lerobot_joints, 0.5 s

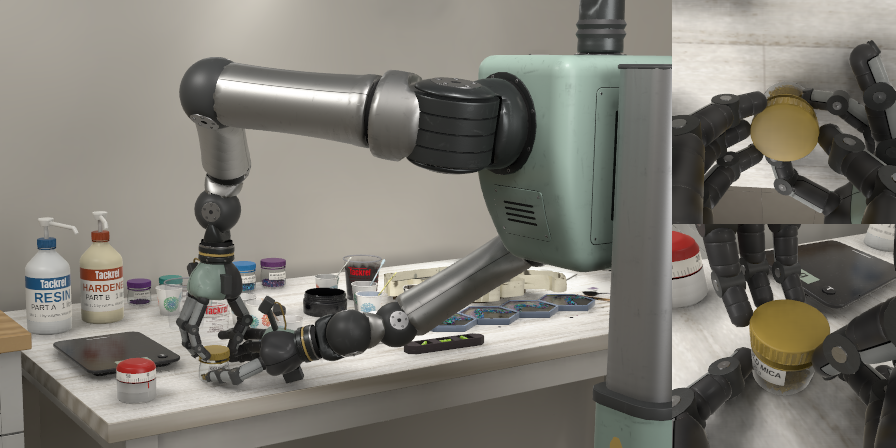R joints 52 -8 -106 58 20 -24 147, 592 312 23, 65 69 -31, 75 -62 20, 42, tips 0 -30 145, 23 79 145, 0 29 146, -23 78 145. L joints 100 36 -127 80 -62 11 -139, 600 320 58, 1 4 -100, -5 -100 -4, 49, tips 0 34 145, 23 -21 146, 0 -33 146, -23 -23 146. Torso joints 744. Camera -1008 1079 548, 84 -52 -16, -53 -85 1
{"right_j1.pos": 52.4, "right_j2.pos": -7.9, "right_j3.pos": -106.5, "right_j4.pos": 58.3, "right_j5.pos": 20.4, "right_j6.pos": -23.7, "right_j7.pos": 146.5, "right_grip.pos": 33, "right_thumb_x.pos": 0.0, "right_thumb_y.pos": -30.2, "right_thumb_z.pos": 144.6, "right_index_x.pos": 23.0, "right_index_y.pos": 78.5, "right_index_z.pos": 145.4, "right_middle_x.pos": 0.0, "right_middle_y.pos": 29.1, "right_middle_z.pos": 146.0, "right_ring_x.pos": -23.0, "right_ring_y.pos": 77.8, "right_ring_z.pos": 145.2, "left_j1.pos": 100.2, "left_j2.pos": 36.3, "left_j3.pos": -126.6, "left_j4.pos": 79.5, "left_j5.pos": -62.4, "left_j6.pos": 11.3, "left_j7.pos": -139.3, "left_grip.pos": 39, "left_thumb_x.pos": 0.0, "left_thumb_y.pos": 34.2, "left_thumb_z.pos": 144.6, "left_index_x.pos": 23.0, "left_index_y.pos": -21.3, "left_index_z.pos": 146.4, "left_middle_x.pos": 0.0, "left_middle_y.pos": -32.5, "left_middle_z.pos": 146.0, "left_ring_x.pos": -23.0, "left_ring_y.pos": -22.8, "left_ring_z.pos": 146.2, "t1.pos": 744.0}

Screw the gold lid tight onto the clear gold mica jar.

{"right_j1.pos": 52.4, "right_j2.pos": -7.9, "right_j3.pos": -106.6, "right_j4.pos": 58.3, "right_j5.pos": 20.4, "right_j6.pos": -23.8, "right_j7.pos": 146.4, "right_grip.pos": 21, "right_thumb_x.pos": 0.0, "right_thumb_y.pos": -3.8, "right_thumb_z.pos": 134.9, "right_index_x.pos": 23.0, "right_index_y.pos": 78.8, "right_index_z.pos": 145.1, "right_middle_x.pos": 0.0, "right_middle_y.pos": -10.5, "right_middle_z.pos": 129.0, "right_ring_x.pos": -23.0, "right_ring_y.pos": 78.3, "right_ring_z.pos": 145.0, "left_j1.pos": 100.0, "left_j2.pos": 36.2, "left_j3.pos": -126.7, "left_j4.pos": 79.5, "left_j5.pos": -62.4, "left_j6.pos": 11.2, "left_j7.pos": -139.2, "left_grip.pos": 54, "left_thumb_x.pos": 0.0, "left_thumb_y.pos": 44.1, "left_thumb_z.pos": 144.3, "left_index_x.pos": 23.0, "left_index_y.pos": -40.2, "left_index_z.pos": 145.9, "left_middle_x.pos": 0.0, "left_middle_y.pos": -40.7, "left_middle_z.pos": 146.0, "left_ring_x.pos": -23.0, "left_ring_y.pos": -37.9, "left_ring_z.pos": 146.2, "t1.pos": 743.9}
